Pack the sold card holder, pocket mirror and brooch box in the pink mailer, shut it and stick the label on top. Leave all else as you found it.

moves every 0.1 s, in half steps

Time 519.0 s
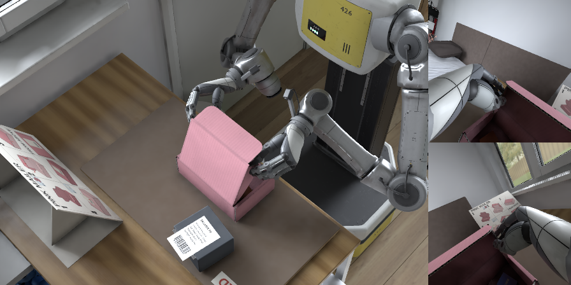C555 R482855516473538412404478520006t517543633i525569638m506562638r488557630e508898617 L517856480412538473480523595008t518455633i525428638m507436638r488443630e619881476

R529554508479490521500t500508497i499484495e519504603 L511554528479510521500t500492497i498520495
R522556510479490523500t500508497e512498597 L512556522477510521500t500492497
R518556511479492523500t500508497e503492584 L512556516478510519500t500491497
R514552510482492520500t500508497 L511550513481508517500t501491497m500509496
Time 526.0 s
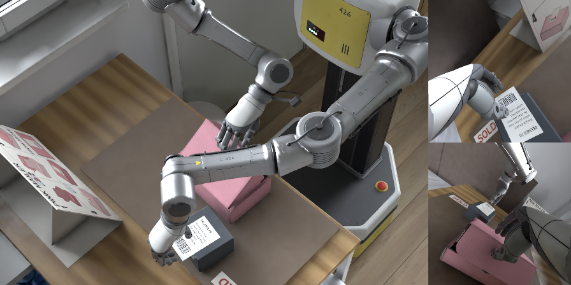C555 R506858495481597482431474433036t514525634i525576635m506578635r488575631e465775560 L467869434534591522576459551045t514480634i525418636m507419636r488418631e552808467

R508530509470500531500t500507499m500498500r500497500e530550446
R512528510473500530500t500505500i500498500
R514532510479500523500t500503500r500499500
R511532512485500515500t499500500i500501500r500501500
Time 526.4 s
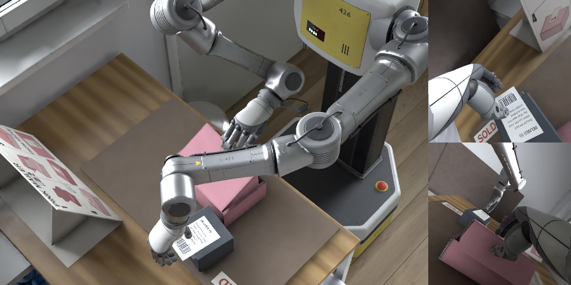C555 R507864496463586464438449440028t515531633i524573635m506576635r488572631e471786550 L467869434534591522576459551045t514480634i525418636m507419636r488418631e552808467

R509528511t499495500i500503500m500502500r500505500
R504522507512502489500t499492500i500505500m500503500r500507500e487500509
R499514504529502471500t499492501e466474538
R501510504538500463500t499494501i501503501e456466552
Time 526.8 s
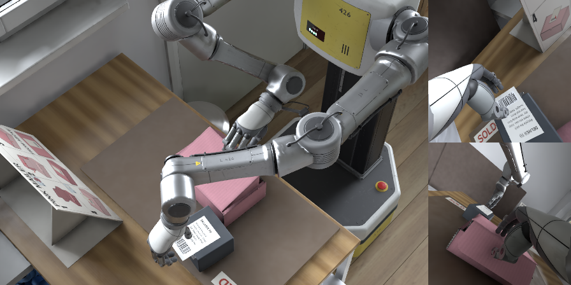C555 R509869498470591471434458437038t514524634i524578635m506579635r488578631e470788551 L467869433534591522576459551045t514480634i525418636m507419636r488418631e552808467

R504512507536498462500t500498501e459472551
R506516508530498467500
R507516506524500476500t501503500i500497500r500499500
R505496505515500485500t501507500i499493500m500495500r500495500
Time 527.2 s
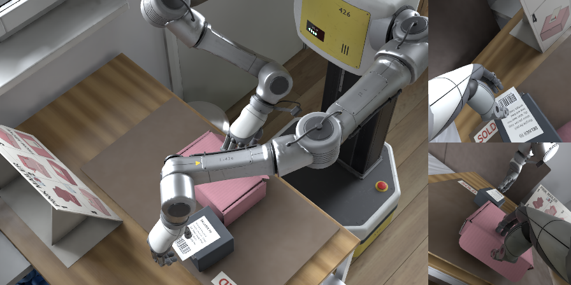C555 R510872500492599493428489431042t514522634i525582636m506580635r488579631e464784558 L467869434534591522576459551045t514480634i525418636m507419636r488418631e552808467

R501476504512496495500i500489499m500492500r500492500
R488452499520486502500t501505500i500493499m500490500r500496500
R476436495533474501500t501505500i500494500m500495500r500496500e503416534
R467440493539462494500t500501500i500499500m500501500r500497500e497420547
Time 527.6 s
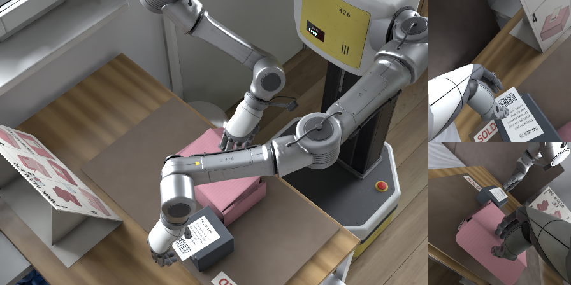C555 R509866500494600505434500425026t515529634i525572635m506571635r488573631e463773563 L467869433534591522576459551045t514480634i525418636m507419636r488418631e552808467

R459454490539454488500t500506498i499496499m500500499e488444551
R453466491533448480500t501510497i499494498m500497499
R450474492524444474500t500499500i500501500m500500501
R450480494513442470500t499500500i500501500m500501500
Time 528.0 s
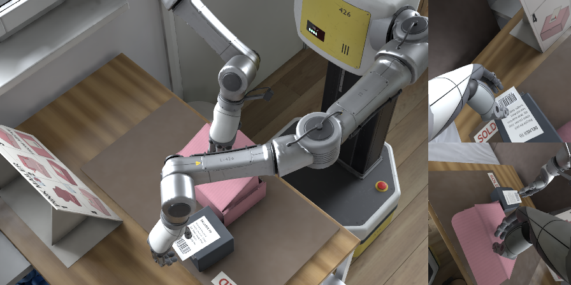C555 R500857499498595530465528410015t516537633i524566634m506569634r488570631e459764575 L467869433534591522576459551045t514480634i525418636m507419636r488418631e552808467

R448484500505442468500t500503500i500498500m500499500
R445490505496442470500t500509498i500495499
R441494510489442474500t500508498 L505498504
R434504519483440479500t499494501i500503501
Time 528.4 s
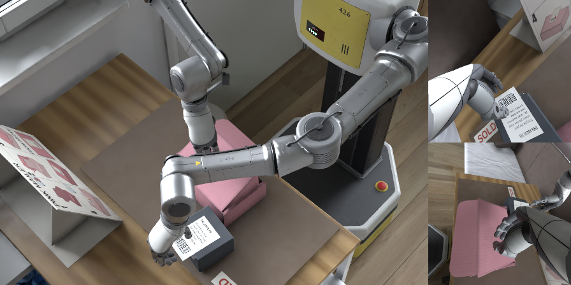C555 R487854499506595531519530406009t517541632i524564634m506569635r488570631e451772587 L467869434534591522576459551045t514480634i525418636m507419636r488418631e553808467

R432510526477440485500t498491502
R433512531472442488500
R435510531471444492500
R446508528473454494500e483554539
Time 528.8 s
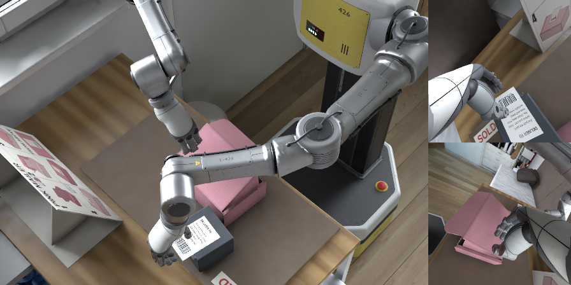C555 R472856504505599514560508420019t516533634i524568635m506568635r488570631e444786601 L467869434534591522576459551045t514480634i525418636m507419636r488418631e553808466

R462504523478466496500
R482502512488482499500
hold
hold
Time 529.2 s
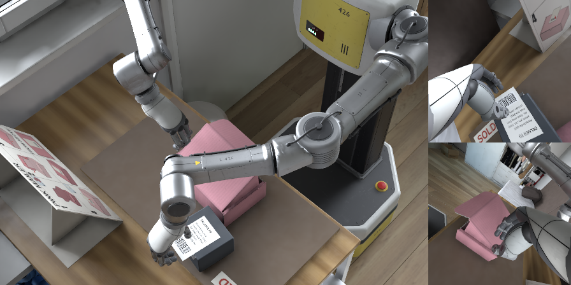C555 R466857507505600504572499430020t516532634i524568635m506568635r488570631e442791606 L467869434534591522576459551045t514480634i525418636m507419636r488418631e553808467

R504498501
R506496502501500502500t500498500i500503500m500503500r500502500
R513492506505506505500t499494500i500506500m500506500r500506500
R524486509510514509500t499491500i500509500m500509500r500509500
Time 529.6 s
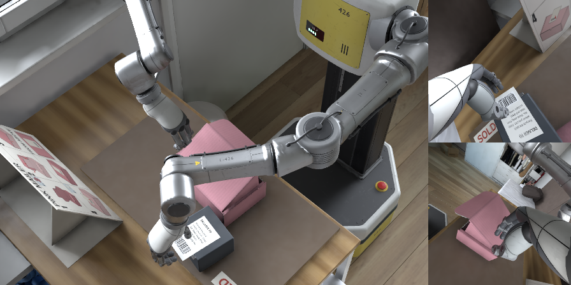C555 R467857507504600506570501429025t515530634i524571635m506571635r488572631e442789606 L467869434534591522576459551045t514480634i525418636m507419636r488418631e553808467

R540480513515522515500t498490500i500511500m500511500r500511500
R554476513517528521500t498489500i500511500m500511500r500511500
R567472513518534530500t498489500i500511500m500511500r500511500
R574470511519538535500t498489500i500511500m500511501r500510500
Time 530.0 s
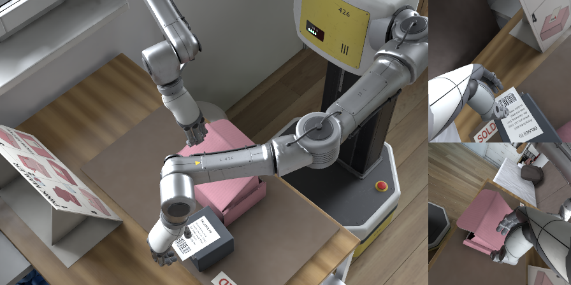C555 R477852510490598519553521418052t513517634i524585635m506585635r488586631e445776603 L467869434534591522576459551045t514480634i525418636m507419636r488418631e553808467

R581472508519542535500t498489500i500511500m500511501r500511500
R582478503517544536500t498489500i500511500m500511500r500511500
R576488495513546543500t498490500i500509500m500509500r500510500e562440393
R568498488505548547500e576448378
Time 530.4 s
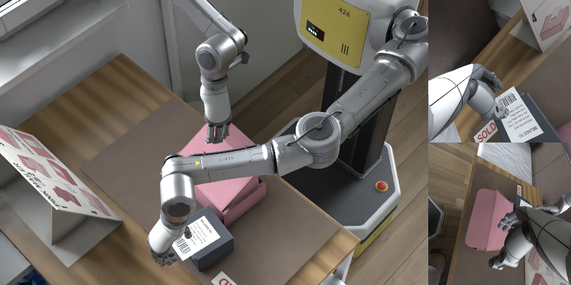C555 R492847512473589536515541410079t511503634i524599635m506599635r488600631e456761586 L467869434534591522576459551045t514480634i525418636m507419636r488418631e552808467

R561504484495548548500
R554508484484548548500
R550512485475544543500
R546514486466542538500
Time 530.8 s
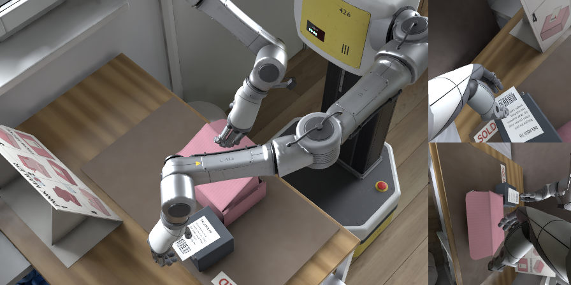C555 R503849508457581540469529409085t510500634i524601635m506601636r488602631e473755562 L467869433534591522576459551045t514480634i525418636m507419636r488418631e552808467

R541516487457540534500
R537518488451534528500
R535520487443526517500
R532522490436520507500e548520455
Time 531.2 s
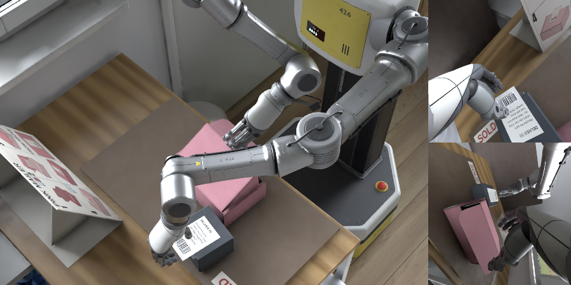C555 R511853504450584522444488418085t510500634i524601635m507601636r488602631e487759547 L467869433534591522576459551045t514480634i525418636m507419636r488418631e552808467

R527524491434512500500e546514463
R523524492435506494500e523534469
R517528490441502487500e499556475
R511530491450498486500e485562481
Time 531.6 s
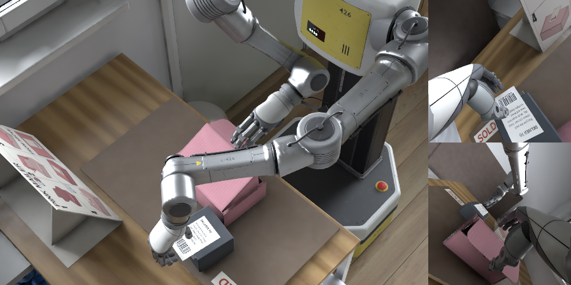C555 R516858500453587483438455436085t510500634i524601635m507601636r488602631e494765540 L467869433534591522576459551045t514480634i525418636m507419636r488418631e552808467

R504528493464496488500e474564490
R498522493477498492500e471552498
R489506488488500497500e480520505
R484490485
